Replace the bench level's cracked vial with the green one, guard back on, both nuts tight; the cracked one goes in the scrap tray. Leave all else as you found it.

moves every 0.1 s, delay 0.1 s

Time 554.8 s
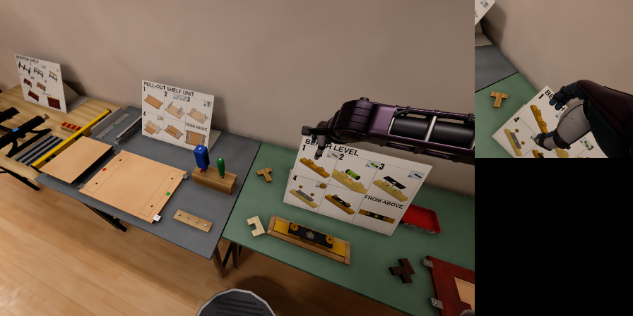C550 R557607341500600500524500597047t513509605i520568605m505569605r492534555l482533550e604547277

R492567463500507500500t500503500i500499500m500497500r500500501
R493567464500507500500t501512499i500493500m500493499r500500499l500500499e496539502
R493567465500506500500t500497500i500502500m500500501r500500501l501500500e492541502
R493568465500506500500m500501500e490544500
R494561470500506500500l500500501e489542499
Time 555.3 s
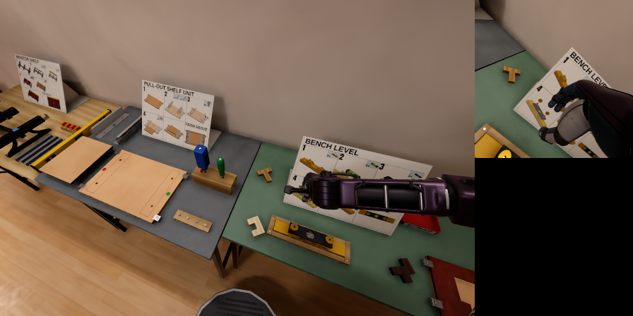C550 R554641323500600500535500594035t513517604i520564605m505565605r492534555l482533549e601568278

R495551477500506500500e488535500
R496537486500506500500
R497526493500506500500
R499514498500505500500
R500506499
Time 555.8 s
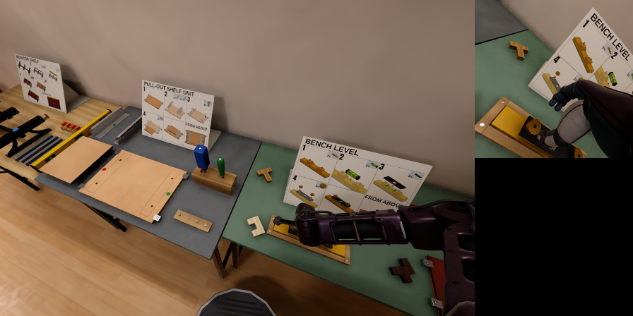C550 R553662315500600500544500590042t513512604i520567605m505566605r492534556l482533550e596581278

hold
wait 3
R498499500
hold
hold
R498501499500502500500t500502500i500499500m500499500
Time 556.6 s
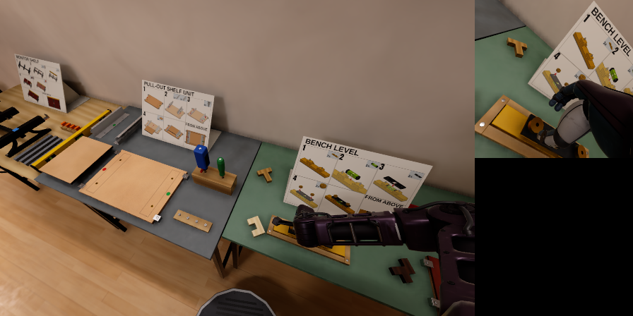C550 R553663315500600500546500589042t513512604i520567605m505566605r492534556l482533550e596581278

R499511499500514499500t500504500i500498500r500500499
R499523499500526500500t501511499i500495499m500495499r500500498l501500498e473512520
R499526500500531500500t500504500i500498500m500498500r500500499l501500500e463502533
R499520502501528499500t500510498i500495499m500495499r500500498l500500498e464495533
R500514501500518499500t499502501i500491501m500491501r500500501l500500501e476499519
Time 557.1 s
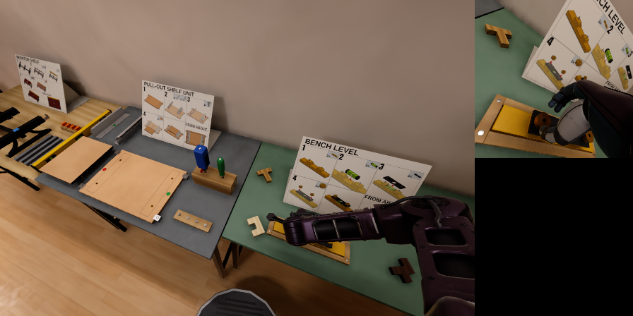C550 R553671315499600500572500569031t513520604i520563605m505563605r492534555l482533549e584584288

R500510500i500493501
R501507499t500495501i500496500m500496500
R499505498t500503499i500498499m500499499
R498502499t501513497i499495498m500496498r500500498l500500498
Rt501516496i499493498m500494498
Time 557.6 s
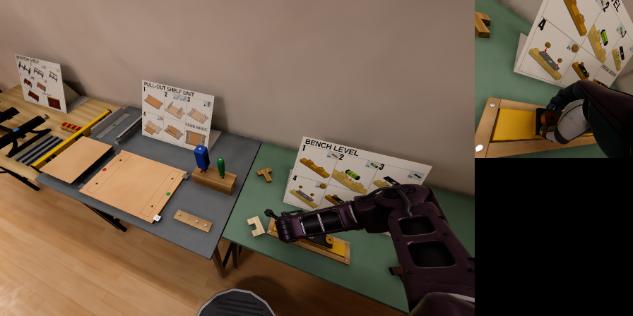C550 R553676315500600500579500561024t513521604i520556605m505557605r492534555l482533550e581585289

Rr500500497l501500498
Rt502514496i499491498m500492497l501500498
Rt502516495i499490497m500491497r500500498
R499500500500487500500t502517495m500490497r500500498l500500498
R498500500500463500500i499490497r500500498l500500498e523498484
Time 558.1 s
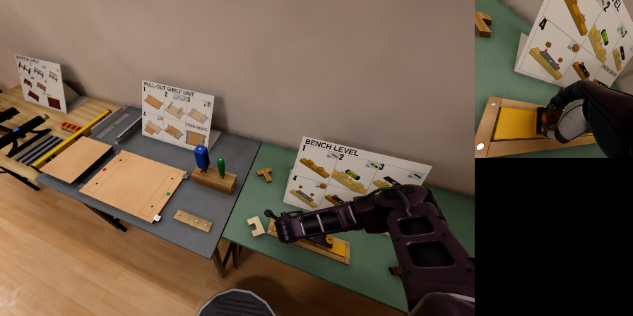C550 R553676315500600500576500565020t512523604i520555605m505556605r492533552l482533547e582585289

R498500500500444500500t503518494r500500498e539500468
R498500499500437500500t504520493i498490497m500490496r500500498l500500498e544501457
R499500500501435500500t504521493r500500498e537493464
R498500501501435500500r500501498l500501498
R498499501500435500500e513478498
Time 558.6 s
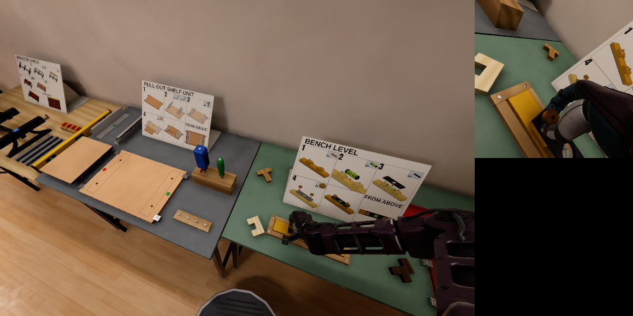C550 R553676315501600500494500600020t513522604i520555605m505555604r492533549l482533544e596584276

R498500501500436500500
R498500501499436500500
R498500500499435500500m499493497r500501499l500501499
R498500500499435500500
R499500500499436500500
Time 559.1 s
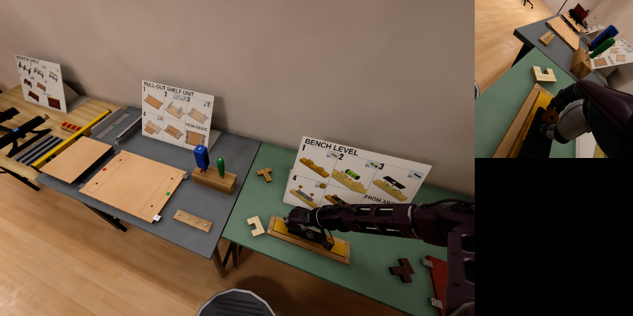C550 R553675315501600500404501528020t514522604i519554605m504554604r492535547l482535543e597578278

R499500501499436500500
R498500501500436500500t499522492r499501500
R498500501500436500500
R498500501500436500500
R497500501499436499500
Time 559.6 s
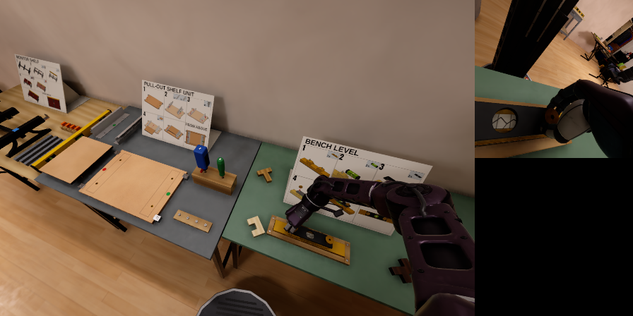C550 R553675315500600501432500426020t515523604i520556605m504555604r491536547l482535542e580584291

R497500500499436499500t498520493i499489497
R497500500500436499500
R497500500500436499500
R497500500500436499500
R497500500500436500500
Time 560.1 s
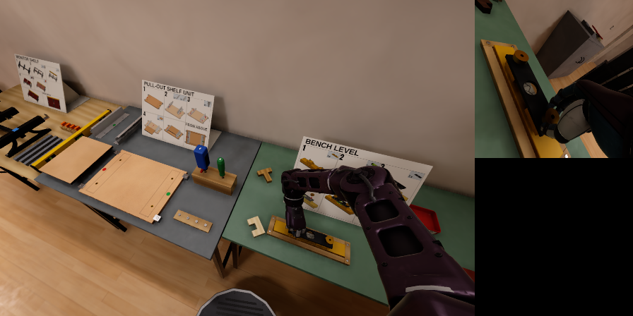C550 R554675315501600500535500407019t514523604i520556605m504555604r491536547l482535542e564582299

R497500500500436500500e491489507
R498500499500436500500t498519493m501491497e498491504
R497500499500449500500t499510498i499494499m501495499
R497500499500472500500t501500500i500501500m500499500
Rt501498500i500502500m499502500
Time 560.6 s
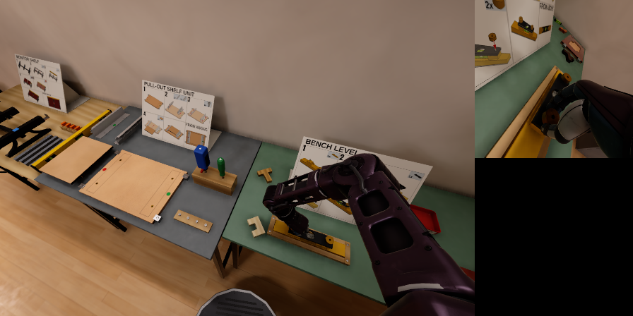C550 R554675315501600500594499467020t513523604i521556605m505556605r491536547l482535542e562578301

hold
hold
hold
R499499500500513500500t500496500i500504500m500504500
R499499500500537500500
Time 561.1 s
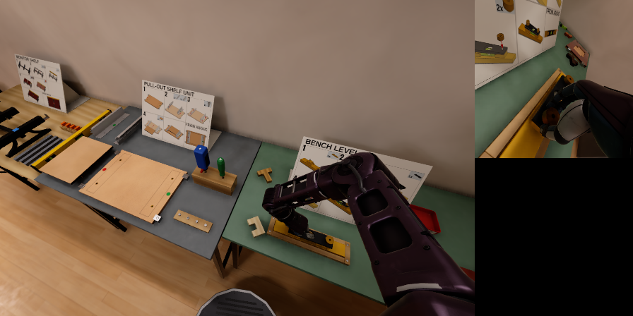C550 R553675315500600500595500469025t514521604i521558605m504559605r491536547l482535542e561577302

R499500499501556500500t500497500i500504500
R499500499501563500500t500498500i500501500m501500500r500499503l500499501
R499500499500564500500i499500500m501500500l500498504
R500500499500564501500t499499500r501498504l500499503
R499500499500563501500r500499505l501499505
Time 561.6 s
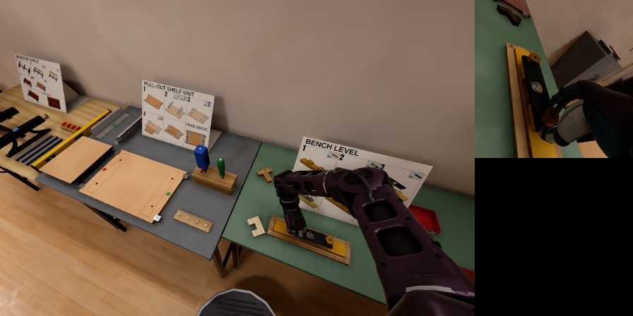C550 R553676315501600500528500404032t513517604i520562605m504562605r491535550l481534545e565584298

R499499499501563500500t499499501
R499499499501564500500r500500503
R500499499500564500500m501500500r500500502
R499499499500564501500l500500501
R499500499501564501500l500500501
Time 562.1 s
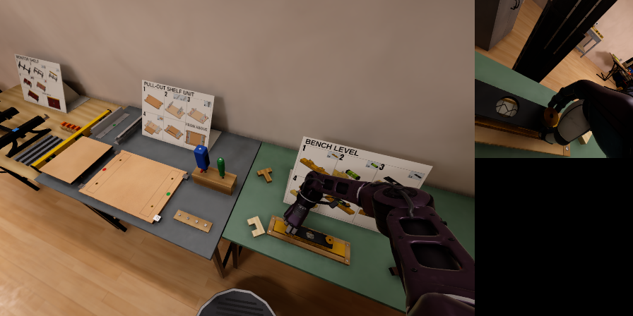C550 R553675315501600500427500432033t512516605i520562605m505562605r492534555l482533549e580587289

R499499499501563500500l500500501e542490467
R499499499501563500500
R498499499501564500500
R496499498501564501500
R495498499502564502500e503475511
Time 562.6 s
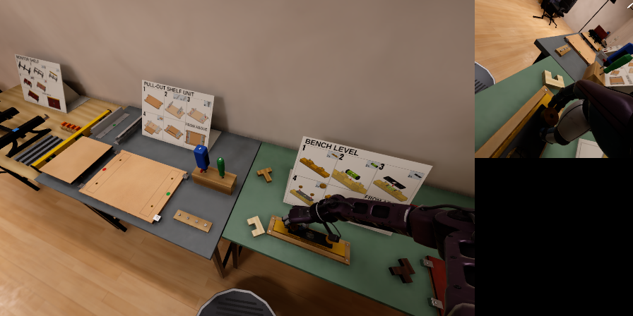C550 R553676316501600499406502535033t512516605i520562605m506562605r492534555l482533550e598582275

R496498499502564502500e498487510
R500499499501565500500e501510493
R500500497499564499500e501529480
R500500496499564498500t501503499
R499500496499564499500t502503499e482533497
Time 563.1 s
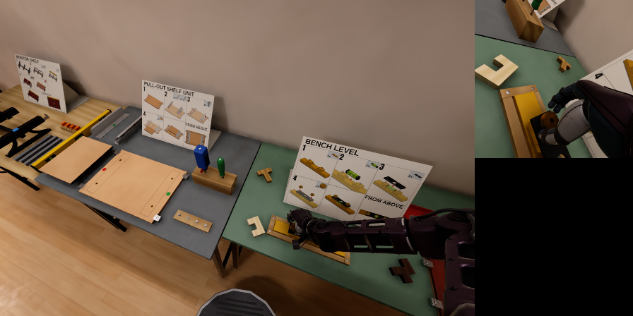C550 R553675316499600500502500600034t512516605i520562605m506562605r492534555l482533550e598585273

R498500498500556499500t501501500i500495500m500496501e478527505
R497499499501545499500m500496500
R497500499500535499500i500495500m500495500e480510514
R496500498500531500500i500495500m500495500e472488538
R498499500500525499500t500508499i500497499m500497499e470476545
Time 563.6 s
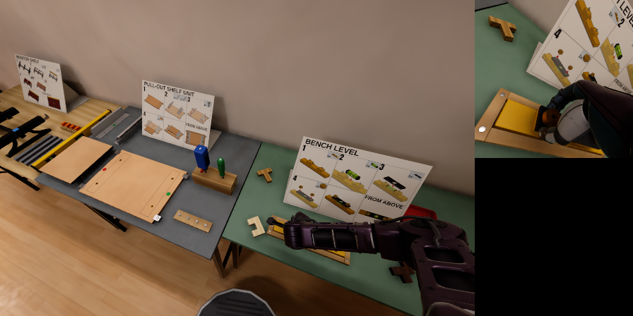C550 R553676315499600500571501570028t513517605i520557606m506558605r492534555l482533550e587591281

R499499501500514498500t501516496i499494498m499493497r500500498l500500498
R499499500t502523494i499491497m499489496
Rt502519494m499490496r500500497l501500498
Rt502519494i499491497m500488496l501501498
R499498499500497500500i498490498r500500498
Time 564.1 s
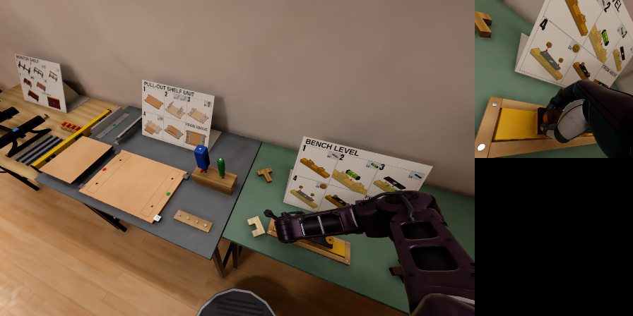C550 R553676315500600500579500561019t514524604i520554605m505557605r492534553l482533548e582587287

R499499499500478500500t500519494m499488496r500500498l500500498
R499499499500454500500i499490497r500500498l500500498e527492483
R499499498500439500500e540495466
R500499499500436500500t500519493i499492497r500500498l500500498e541495461
R500498500501435500500e530484476
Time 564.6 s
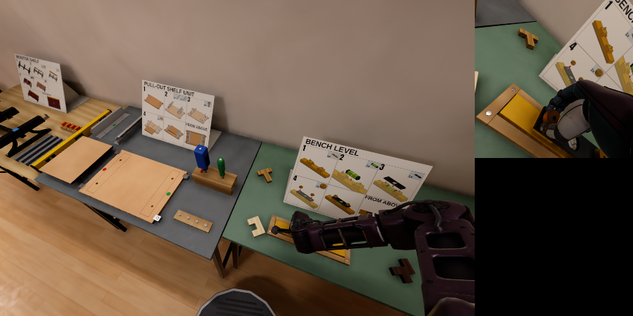C550 R553676315500600500529500596018t514523604i520552605m504555605r492534550l482534545e591585281

R499498500501435500500t498518494m501490496r500501498l500501498
R499498501500435500500
R499498501500435500500t497518494m501492497
R500498501500435500500i499494498m500492497r500501499
R500498501500435500500t497518494
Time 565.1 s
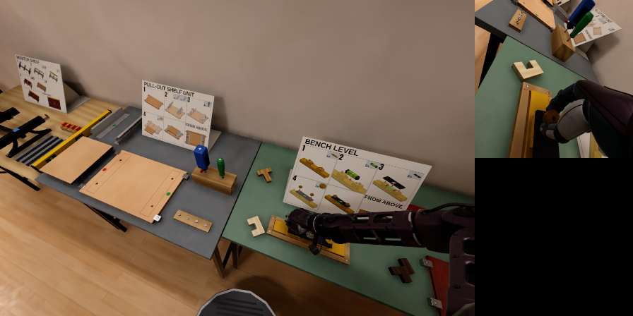C550 R553676315500600500420500560018t515522604i519552605m506554605r492535548l482535543e599578276

R500499502500435500500e485512512
R499499502500435500500
R499499502500435500500
R498498503500434500500
R498499503500434499500
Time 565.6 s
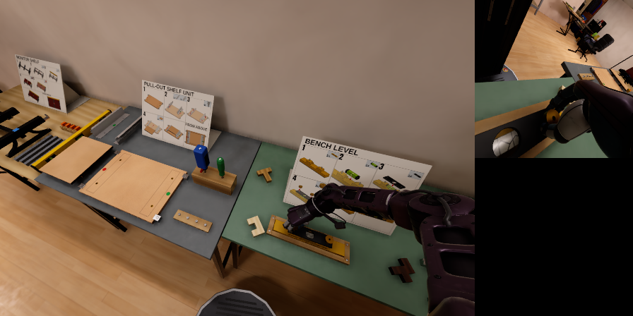C550 R553675314500600500411500455019t515523604i520553605m506555605r492535547l482535543e587583286

R497499503500435499500
R497498502500436499500
R496498502500435500500t496518494r500501499
R496499502500435500500
R496498501500435499500e470489517
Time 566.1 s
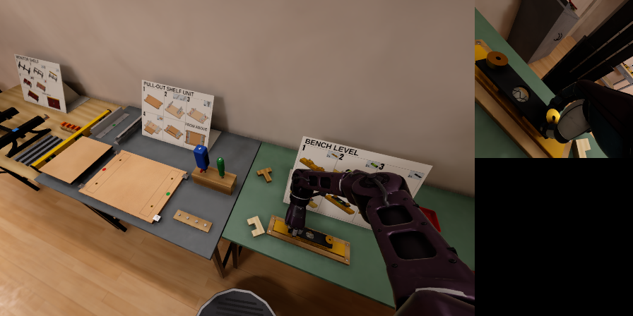C550 R554675315500600500500500400019t514523604i520553605m506555605r492536547l482535543e568584297

R495498500500435499500
R496499500499434499500t496518494i499491498m499489496e484487510
R496499499499434500500e494490506
R496499499500438500500t497515496i499493498m500491497e501492503
R496499498500458500500t499506499i499498499m500497499e502495501
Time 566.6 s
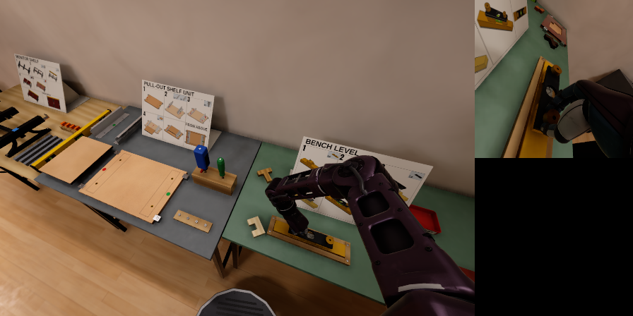C550 R554675315500600500589500455018t513524604i520553605m505556606r492536547l482535543e562578301

R496499498500481500500t501499500i500501500m500501500
Rt501497500i500503500m500503500
R497499498
hold
R498499499500502500500t499496500i499504500m500503500
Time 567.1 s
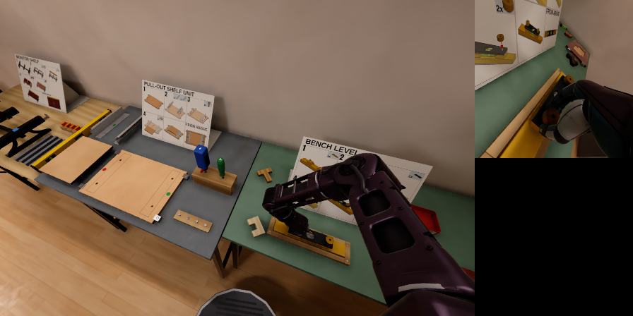C550 R553675315500600500595500470025t514521604i520557605m505559606r492536547l482535543e562578301

R499500499500522500500i499505500r500499501l501498502
R499500499500546500500i499505499r500498505l500499504
R499500499500560500500t499498500m500501499r500499504
R499499500500564500500i500501500r500499503l500499503
R500499499500564500500r500499505l500500503e510510492
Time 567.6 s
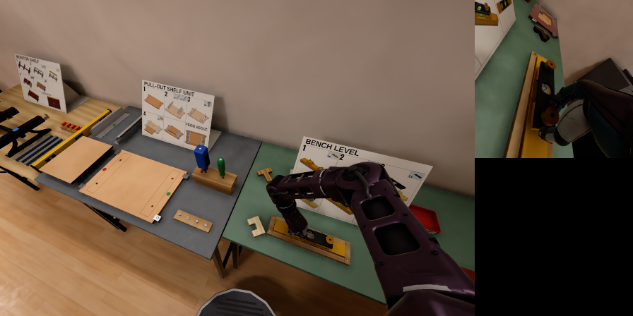C550 R553675315500600500551500414033t513517604i519563605m505562605r492535551l482533546e565583298

R500499499501564500500i501499501
R499500500501564500500l500500502
R499500500501563500500
R499500499500563501500l501500501
R499499499500564501500
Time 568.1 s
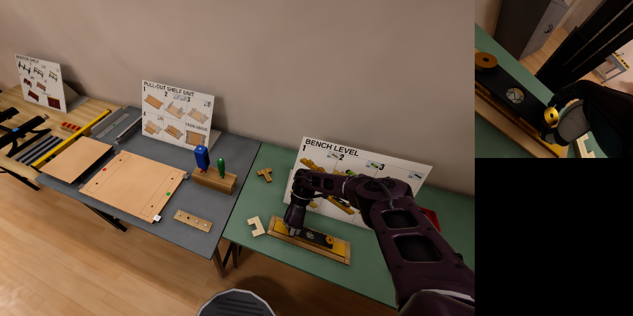C550 R553675315501600500446500416033t513517604i520562606m505562605r492533555l482533549e577586291

R499499499501564500500l500500501
R499499499501564500500
R499499498501563500500
R499499498501564501500e534487472
R498499499501564501500
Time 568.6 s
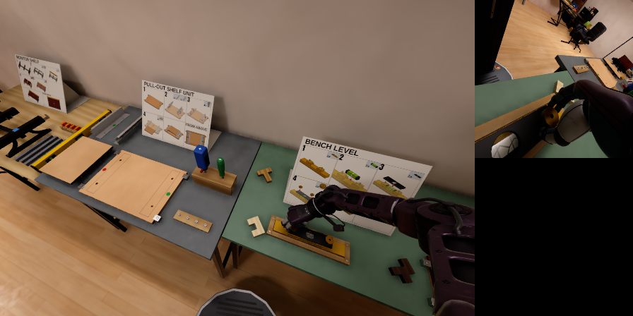C550 R553675315501600499401501511033t513517604i520562606m505562605r492533555l482533550e596582277

R496499499501564501500
R496498500502563501500e502483507
R498498499502564500500e501500498
R500499497500564499500e503521483
R499500495499564499500
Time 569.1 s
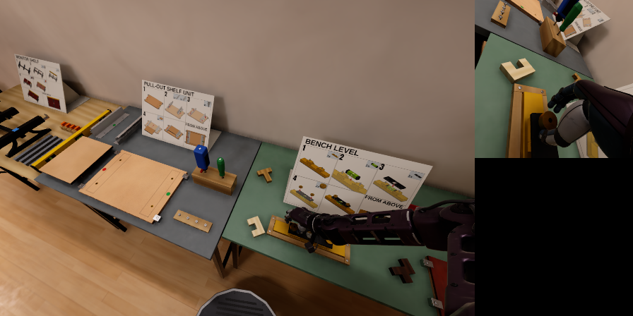C550 R553675316499600501467499594035t512515604i520562606m505562605r492533555l482533550e600580274

R499500496500563499500t501502500
R498500498500562499500t500505500i500494499m500496500e478530503
R498499499500550499500
R497499499501538499500t500505500i500494500m500496500
R496500499500529500500t500504500i500496500m500496500e482507515
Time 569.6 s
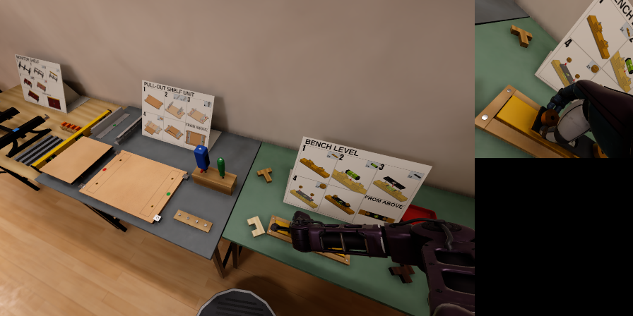C550 R554675315500600500552501586026t512520604i520557605m505559605r492533555l482533550e593591274

R496500499500527500500t500501500m500496500e475485538
R498499500500523499500t500504499i499497499m500498499e471474546
R499499500500514498500t502512496i498494498m500493497r500500498l500500498
Rt503521493i498490497m499490496l501500498e492492511
R500499498t502516495i499493498m499492497r500500497
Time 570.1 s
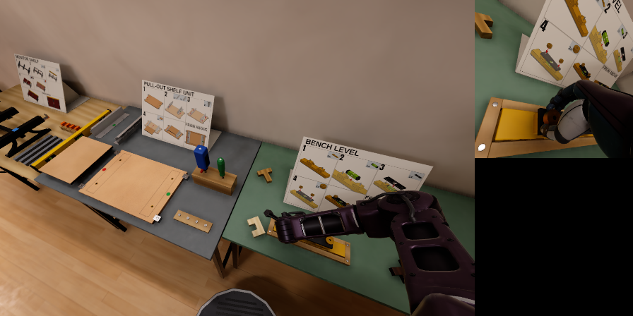C550 R553675315500600500579500561020t513523604i520555605m505558605r492533554l482533549e583587287

Rt501512497i499494499m499493498l501501498
R500498499500499500500t501514496i499493498m500492497r500500498
R500499499500482500500t501517495i499491498m500491497r500500498l500500498
R500499499500458500500t501519494i499491497r500500498l500500498e525494484
R499499498500441500500r500500498e539496468
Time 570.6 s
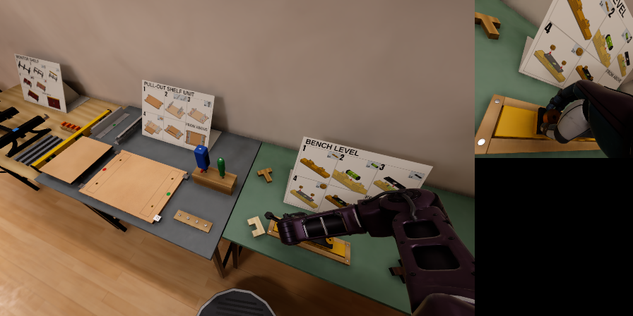C550 R553676315500600500569500572019t514523604i520554605m505556605r492533551l482534546e583586287

R499499498500436500500t500521493i498490497m500490497r500500498l500500498e543497459
R500498500501435500500r500500498
R500498501501434500500e521478489
R500498501501434500500
R500499501500434500500t499521493i499491497r499501499l500501499
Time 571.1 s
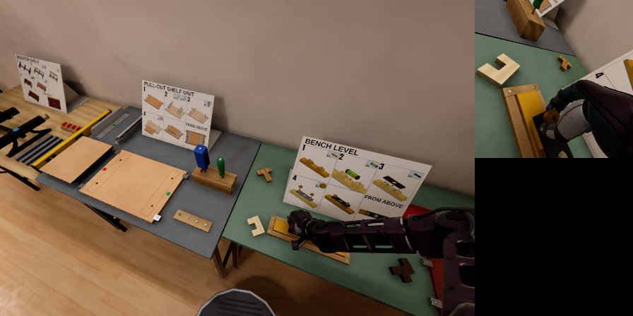C550 R553675315500600500469500595019t514523604i520553605m505555605r492533549l482533544e599581276

R500499501500434500500
R500499502500434499500t498520493i499493498m500492497
R500499502501435500500
R499499502500435500500t498519494i498494498m500493497r500501499l500501499
R499499502500435500500t498518494
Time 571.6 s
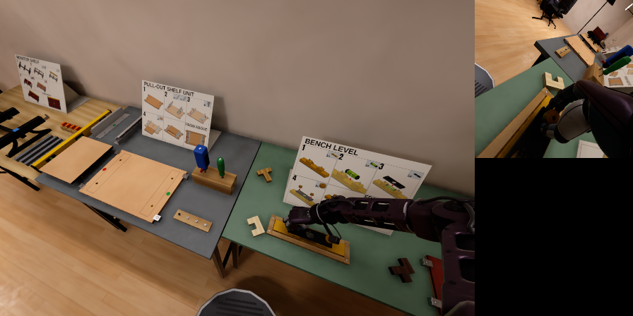C550 R553675315500600500400500503019t514522604i520553605m505555605r491534548l482535543e595580281

R498499503500435500500i499494498
R497499503500435500500t497518494i499493498r500501500
R497499502500434500500t497520493i499492497m499491496
R496499502500434499500t497521493i498491497r500501500
R496499501500435499500
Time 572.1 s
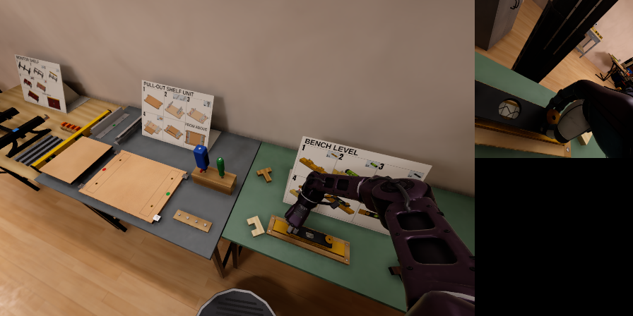C550 R553675315500600500443500418019t514523604i520554605m505556605r492535547l482535543e579583291

R496498501500434500500
R495498501500434500500m500490496
R495499500500434500500
R496499499499434499500
R496499498499434499500e490488507
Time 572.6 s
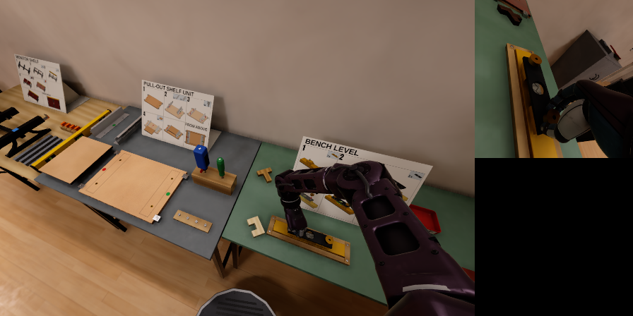C550 R553675315500600501548501412019t514524604i520554605m505556605r492536547l482535543e564581299

R497499498499435500500t497518494m500490497e499492503
R497499498500452500500t498508498i500496499m500496499
R497499497500475500500t501499500i500501500m500500499
Rt501497500i500503500m500502500
R498499498t500498500
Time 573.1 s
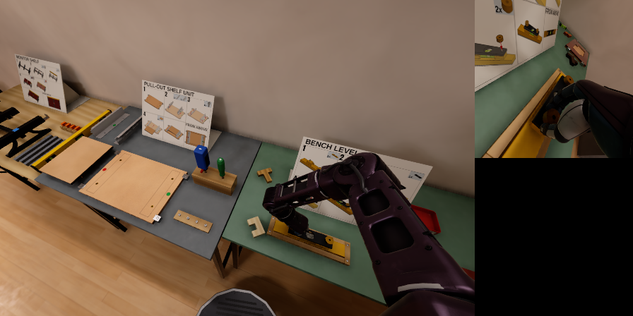C550 R553675315500600500595500470022t514522604i521556605m505558605r492536547l482535543e562577301

Rm500501500
R499499499500501500500t499498500i500502500m500502500
R499499499500517500500t499496500i500505500m500504500r500498502l500499501
R499500500500541500500m500503500r500498505l501498504
R499500500500558500500r500498505l500499503
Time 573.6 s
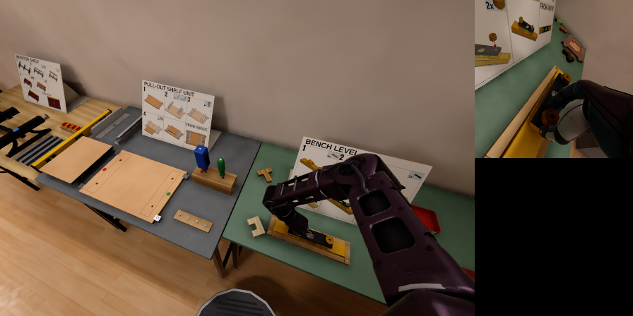C550 R553675315500600500585500448031t513518604i520561605m505562605r492534549l482534544e563579301

R499500499500564500500r500500503l500499505
R500499499500564500500r500500502
R500499499500564500500r500500502e515508491
R499500499500563500500l501499502
R499500500501564500500r500500502l501500501
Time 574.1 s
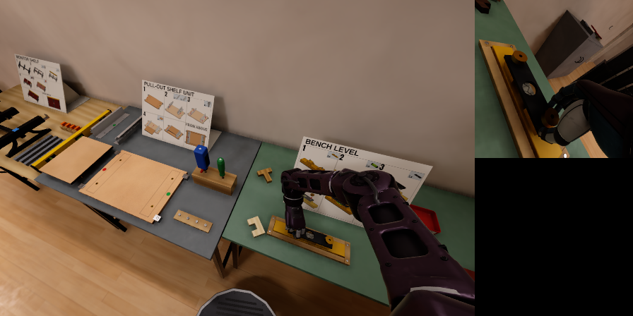C550 R553675315500600500502500400033t513517604i520562605m505562605r492534553l482533549e567585297

R499500499501563500500
R500499499501564500500l500500501
R499499499500564501500r500500501
R499499498501563501500
R499499498501564500500
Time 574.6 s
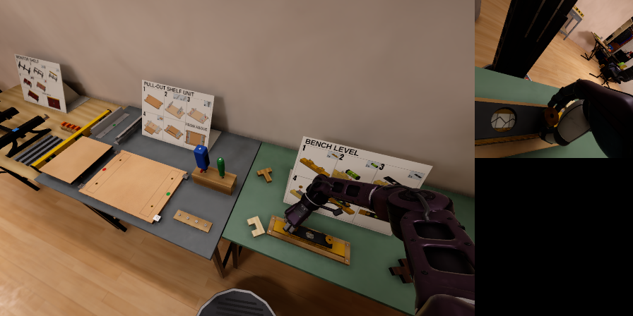C550 R553675315501600500407501464033t513517604i520562605m505562605r492533555l482533550e589584283

R498499498501564500500
R498499499501564501500
R496498499501564501500
R496498499502564502500e503480508
R497498500502564501500e501494502
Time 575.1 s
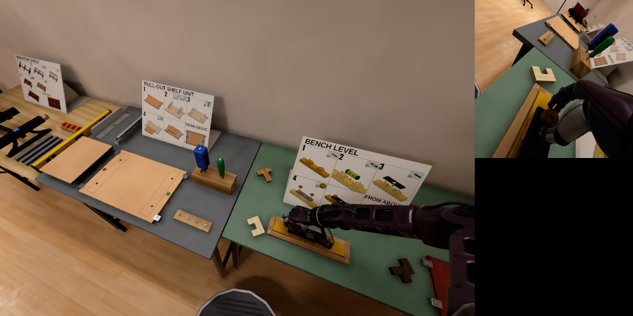C550 R552675316499600500426499567033t513516604i520562605m505562605r492533555l482533550e599576277

R500500498500563499500e503518485
R500501496499563499500
R500500496499564499500
R498499498500563499500t500502500i500498500m500498500
R497499498500553499500t500505500i500495500m500495500e478527505
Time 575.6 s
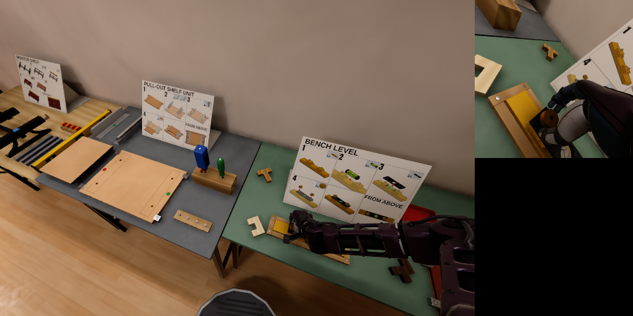C550 R553675316499600500516500599033t513516604i520562605m505562605r492533555l482533550e598585273

R497500499501540499500
R497500499501530499500t500504500i500495500m500495500e483510511
R496500499500526500500t500504500i500495500m500496500e477490532
R497499500500524500500t500504499i499498499m500498499l500500499e471475546
R499499501500517499500t501512497i499494498m500493497r500500498l500500498e477478535
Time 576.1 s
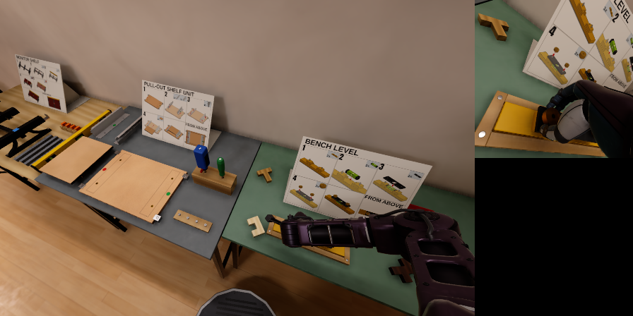C550 R553675315499600500572500570023t513522604i521557606m505558606r492533555l482533550e588592279

Rt502519493i498491497m500490495l501500498
Rt503520493r500500497l501500498
R500498499t504521493i499491498m500489496l501500498
Rr500500498
R499498500500489499500t502520493r500500498l500500498
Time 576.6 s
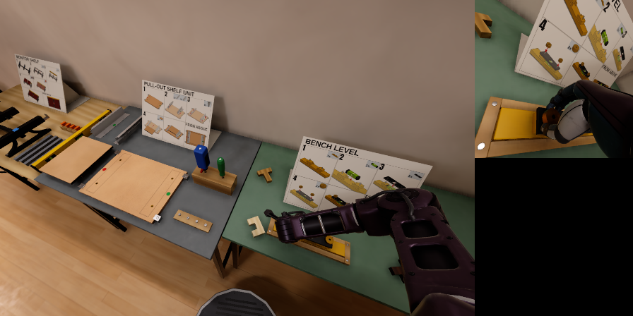C550 R553675315500600500579500561020t513523604i520555605m506557605r492533552l483533547e582586288

R499499500500466500500m499489496r500500498l500500498e519493489
R499499499500446500500e535495472
R500499499500437500500r500500498l500500498e543498459
R500498500500435500500
R500498500501435500500
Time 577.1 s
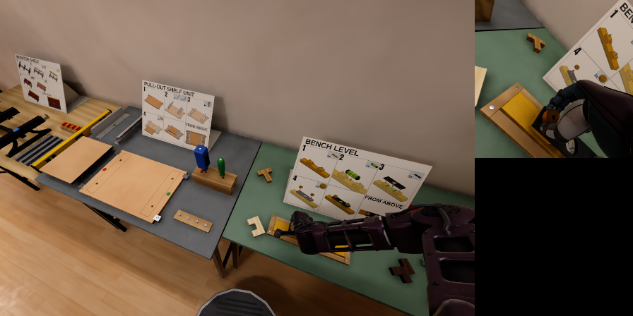C550 R553675315500600500507500600019t515523604i520554605m505555605r492533549l482533544e596583276

R499498501501435500500t498520493m500491497r500501499l500501499e514477497
R499498501500435500500
R499498501499435500500
R499499501499435500500
R499499501500435500500t497521493i499494498r499501499l500501499
